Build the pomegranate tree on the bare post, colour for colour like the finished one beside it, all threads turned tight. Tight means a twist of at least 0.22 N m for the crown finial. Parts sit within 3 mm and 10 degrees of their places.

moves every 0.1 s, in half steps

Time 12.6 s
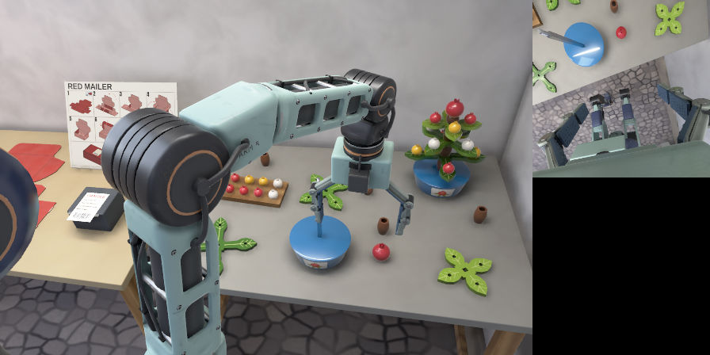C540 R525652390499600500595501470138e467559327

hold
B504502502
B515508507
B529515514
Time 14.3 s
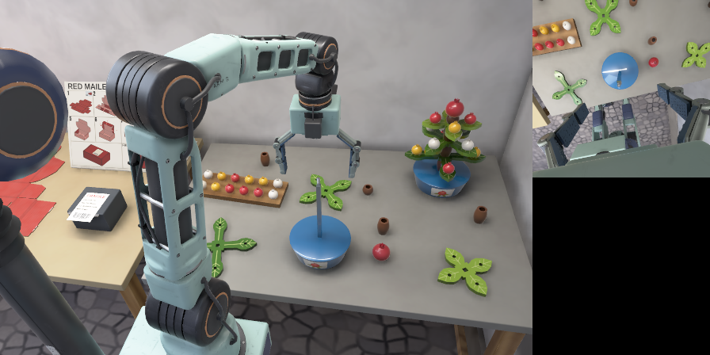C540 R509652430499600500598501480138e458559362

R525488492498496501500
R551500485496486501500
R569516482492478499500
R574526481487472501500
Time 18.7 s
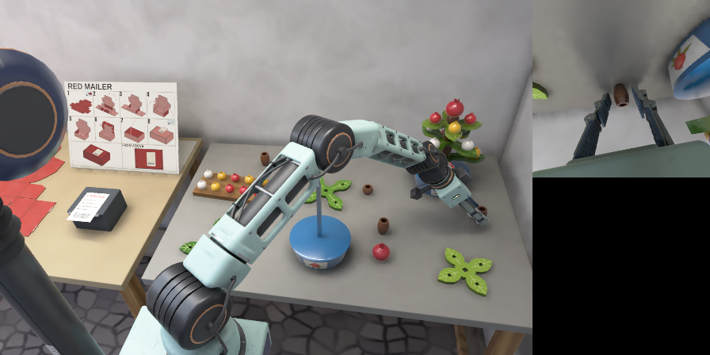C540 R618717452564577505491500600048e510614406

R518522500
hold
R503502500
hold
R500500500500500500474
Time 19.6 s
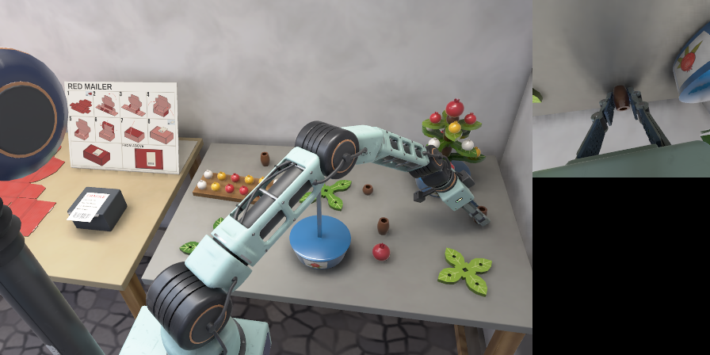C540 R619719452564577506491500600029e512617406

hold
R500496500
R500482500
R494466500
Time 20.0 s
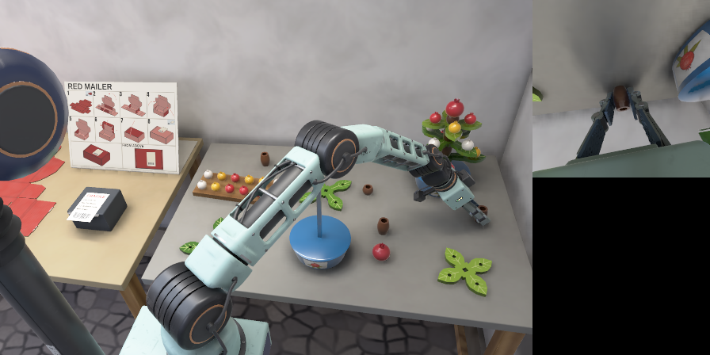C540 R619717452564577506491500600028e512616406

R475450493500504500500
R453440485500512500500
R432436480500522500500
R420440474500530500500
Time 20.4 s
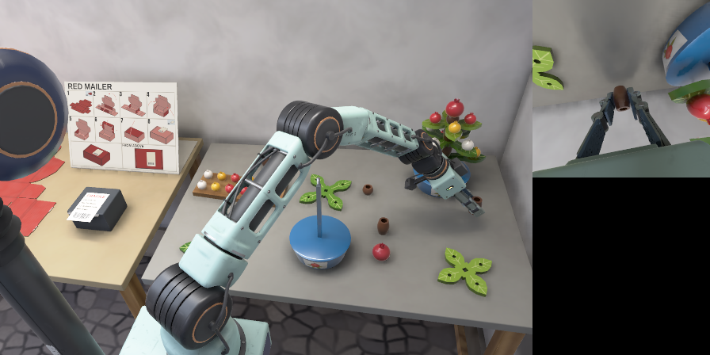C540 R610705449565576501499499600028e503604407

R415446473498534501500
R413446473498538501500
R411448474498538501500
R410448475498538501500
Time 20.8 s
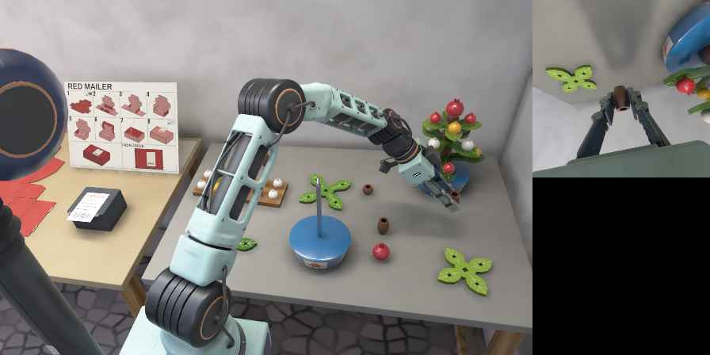C540 R594694444563576487522499598028e488592409

R408448476498540501500e440470504
R409450481498540501500e446476505
R407448485498540501500e452478502
R409448489498538501500
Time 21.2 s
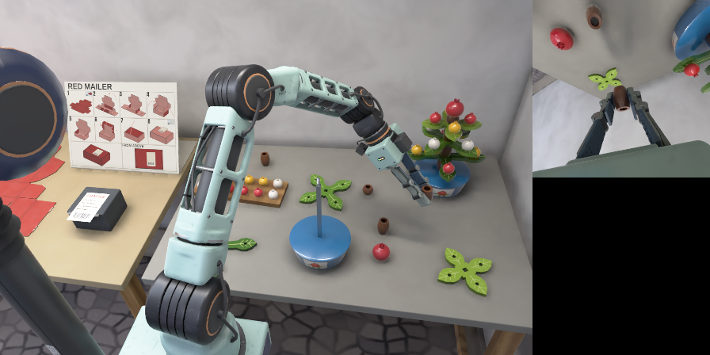C540 R572681439556576468551499586028e475586409

R408448495498538501500
R408448501498538501500
R406446505500540503500
R407446509500540500500
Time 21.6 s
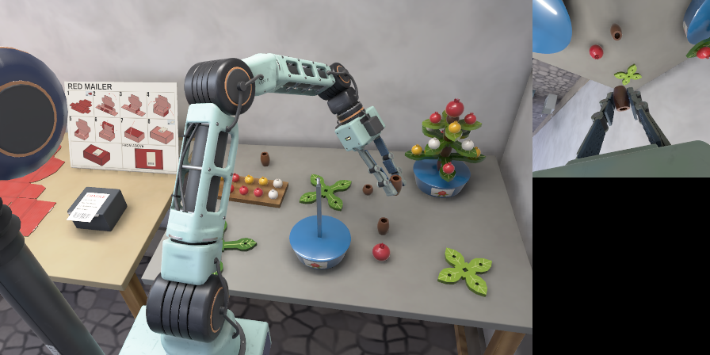C540 R552670439545577454572499569028e468582408

R407446515500540500500
R407448518498538501500
R408450519498538501500
R409450521498538501500
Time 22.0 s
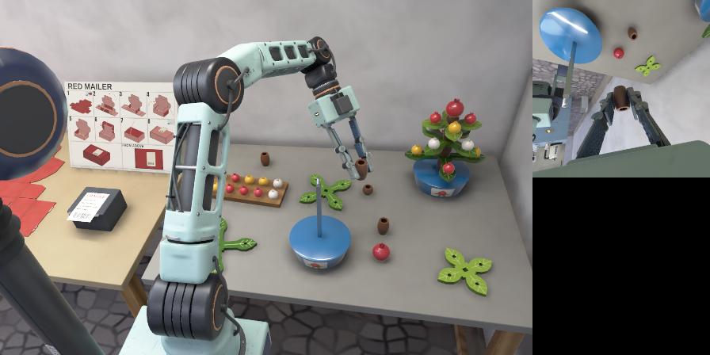C540 R535660441532577445587499549028e463583410

R409450523500536503500
R411450522500532503500
R424462519498524501500
R439476516498516501500
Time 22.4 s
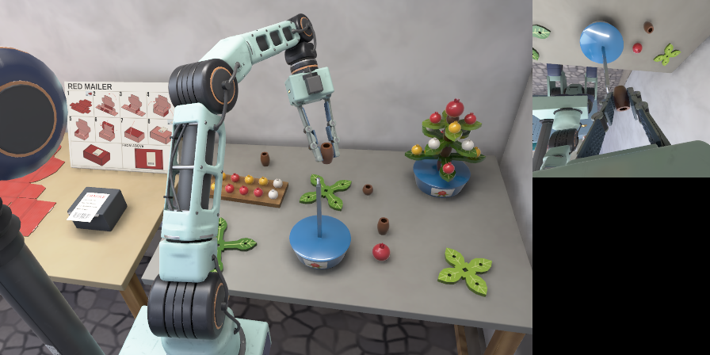C540 R514648446517577438597499525028e461584412

R464492510
R483504504
R494506502
R498504501
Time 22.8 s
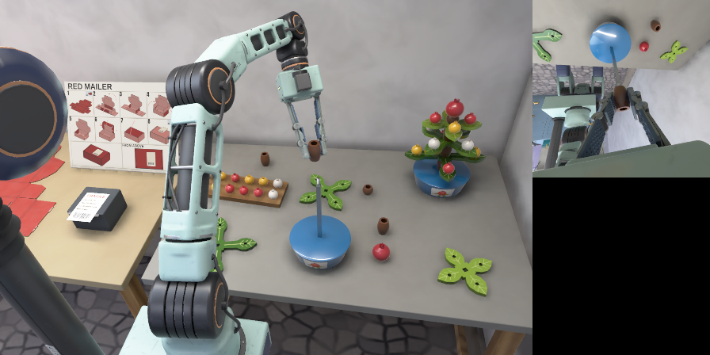C540 R509648448514577437598500522028e460585413

hold
hold
hold
hold
R501502480
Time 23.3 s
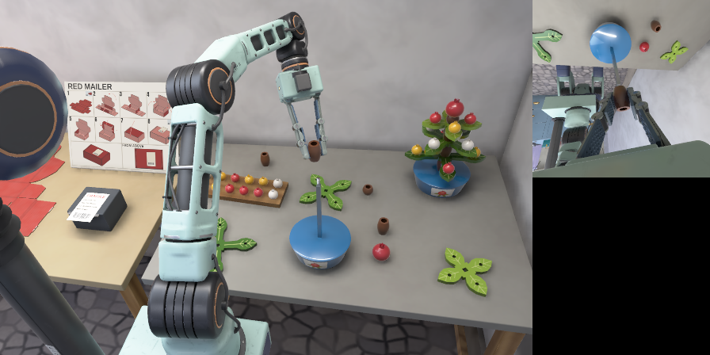C540 R509648448514577437597500522028e460585413

R503504461
R504508449
R503514452
R502520469
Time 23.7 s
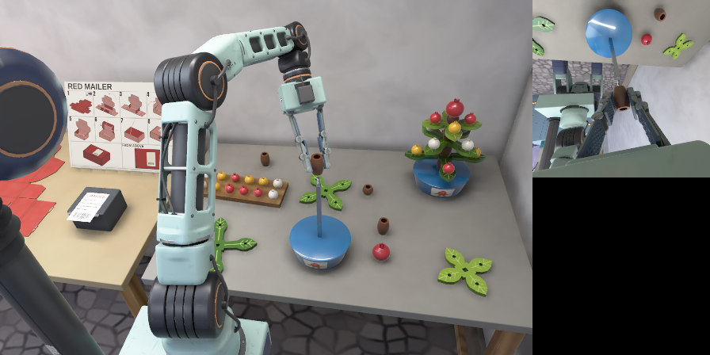C540 R510651437514577438598500522028e458578406

R501522489
R499520498e492506507
R500516500
R500510500
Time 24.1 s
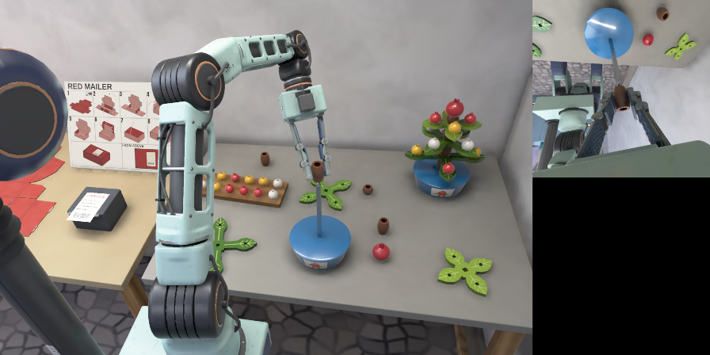C540 R510654437514577437598500522028e457579406

hold
hold
hold
R500510500
R500520500
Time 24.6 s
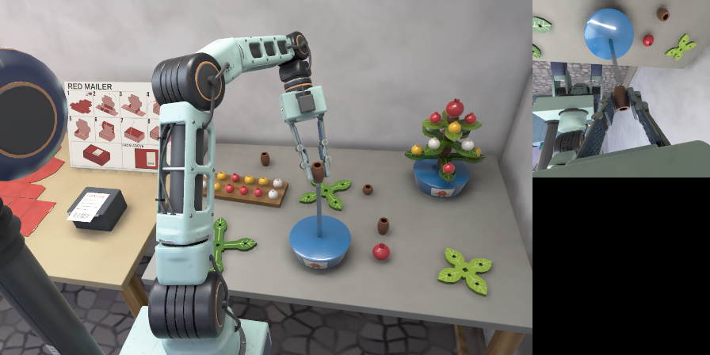C540 R510655437514577437598500522028e457579406

R500526500
R500530500
R500544500
R500560503
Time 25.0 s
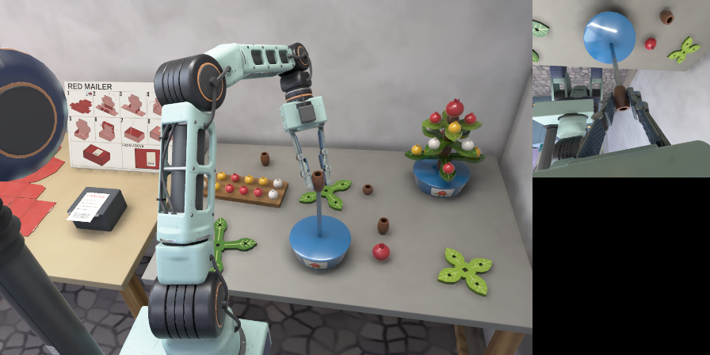C540 R510663436514577437598500522028e457581408

R500574503
R500582503
R500584503
R500582503
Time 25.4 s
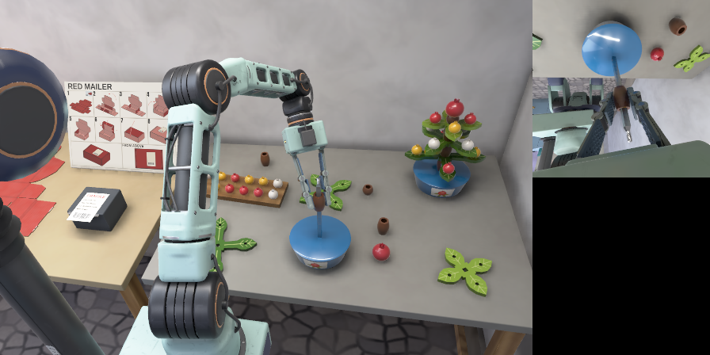C540 R510680436514576437598500522028e458586414

R500582503
R501580504
R501572504
R498562504
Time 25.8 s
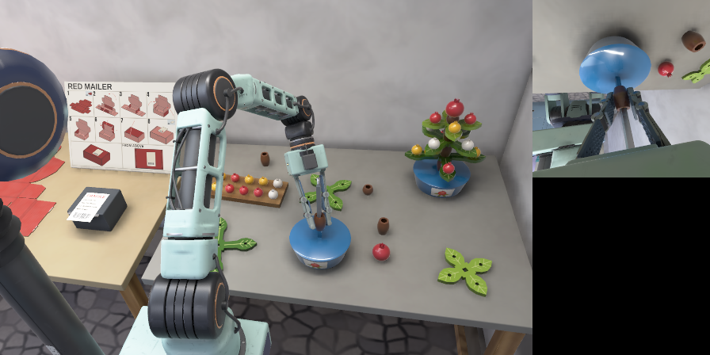C540 R510697436514576437598500522028e460593420

R498542504
R498524504
hold
hold
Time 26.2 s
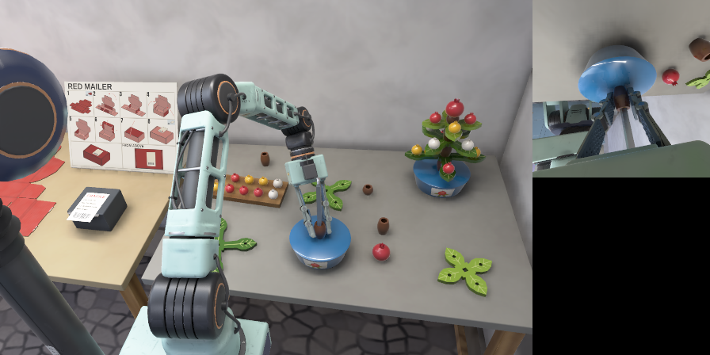C540 R510703436514576437598500522028e460597422

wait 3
R498502504502500499515
hold
R500500503500500500500
hold
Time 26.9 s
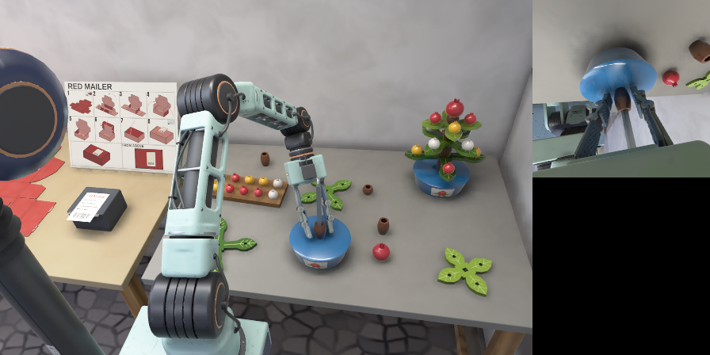C540 R509704437515576437598500522044e460597422

hold
hold
R500490506
R497476518
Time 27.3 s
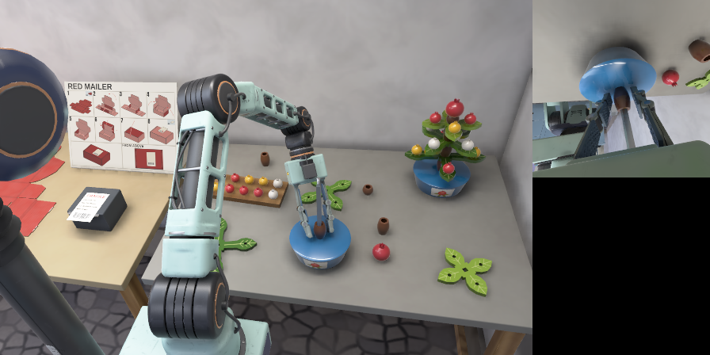C540 R510703437514576437598500522044e460597422

R491462532
R483454541503498500500
R472464541504494502500
R457486530507490502500
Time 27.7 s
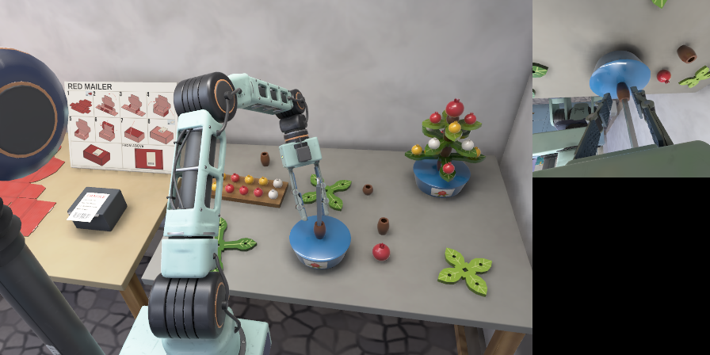C540 R507695444515577438597499523044e458595421

R437506515511484504500e455470481
R413512504515478505500e444454466
R397514500518474506500
R392514498519472507500
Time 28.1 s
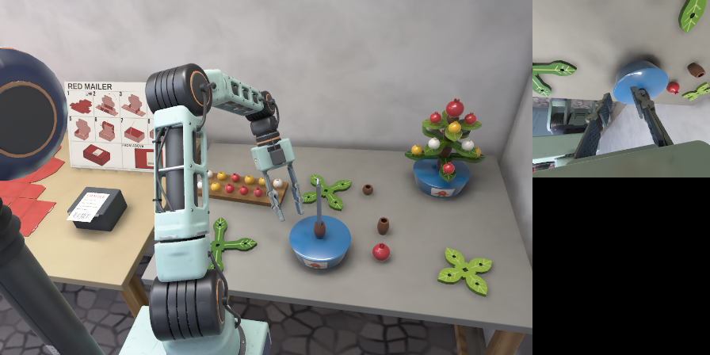C540 R489697447521584450592499538044e448586415

R391512497519472510530
R393510495518472511500
R390510495516472512500
R391508494516472512500
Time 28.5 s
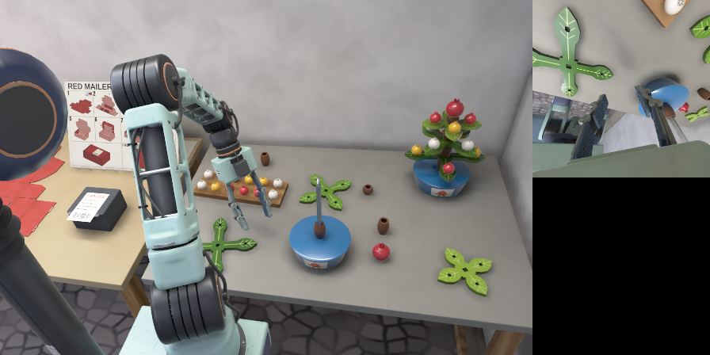C540 R465699446524591467582499557069e440577403

R393504492515474514500
R394500491515478514500
R408504492509484511500
R431516494
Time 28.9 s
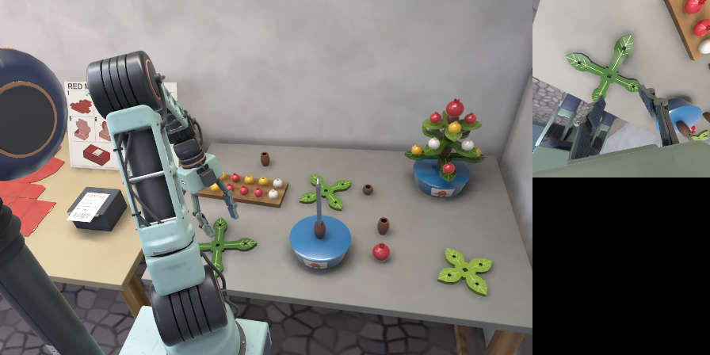C540 R443700444521596480571499570074e435571394

R459524499500498503500
R483522499
R497514500
R500506500
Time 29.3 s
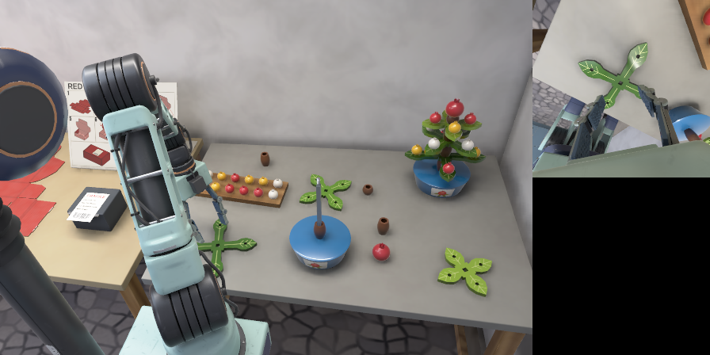C540 R438704443520596480571500571074e433573396

hold
hold
hold
hold
R506520498
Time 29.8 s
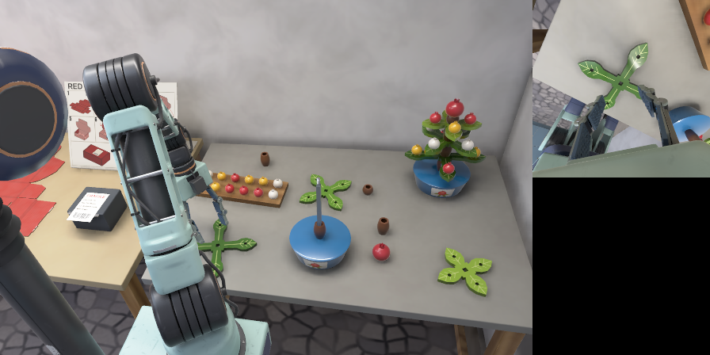C540 R438704444520596481571500571074e433573396

R509540495
R506558498
R502560499
R500548500
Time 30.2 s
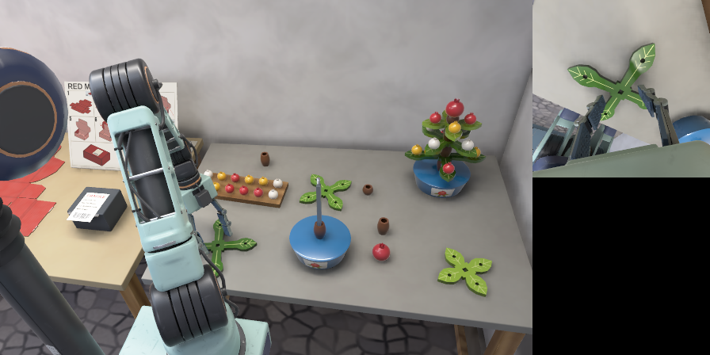C540 R439716443520596480571500570074e431578403

R500528500e488514513
hold
R500502500
hold
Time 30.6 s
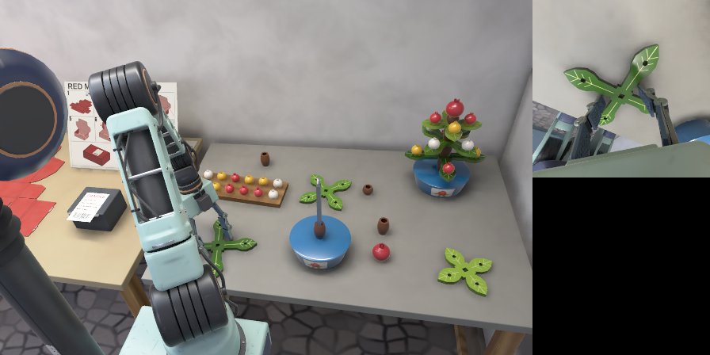C540 R439719443520596480571500570074e430580405

R500500500501500502474
hold
hold
hold
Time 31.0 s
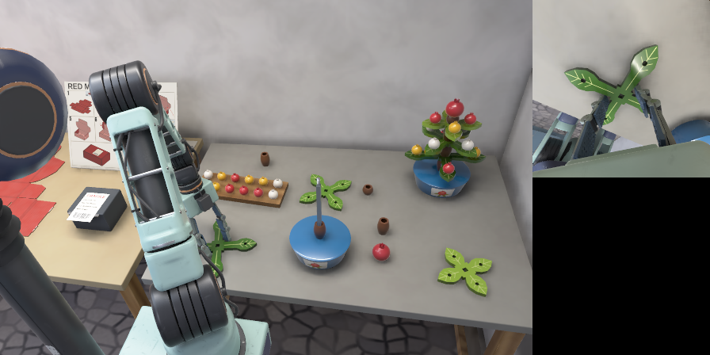C540 R439718443519596481571500571058e430579404

hold
hold
R501500502
R501484502
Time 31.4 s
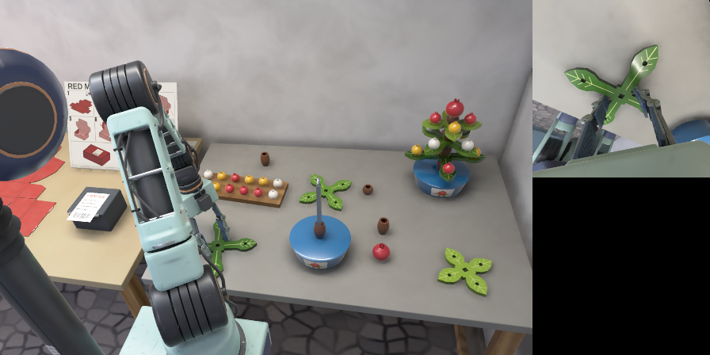C540 R439718443519596481571500571057e430579404

R504464502
R518442506
R539426511499502498500
R555418518499506498500
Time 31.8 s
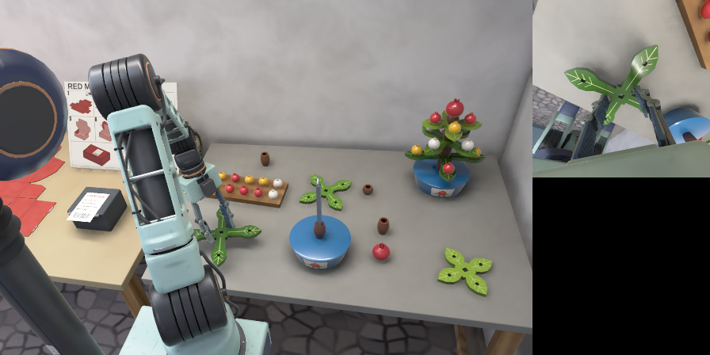C540 R445705445519596481572500570057e434574398

R561420518500508500500
R568420520500510500500
R570424519499510498500
R569426522499508498500
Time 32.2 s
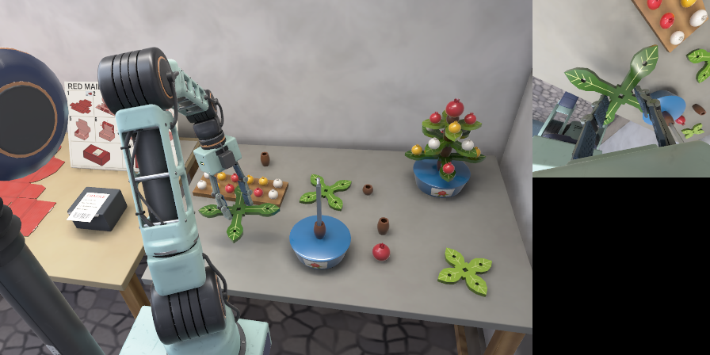C540 R459688449518596479576500565057e442569393

R569426522500508500500
R571426521502510499500
R573424516500510497500
R573424511499508498500
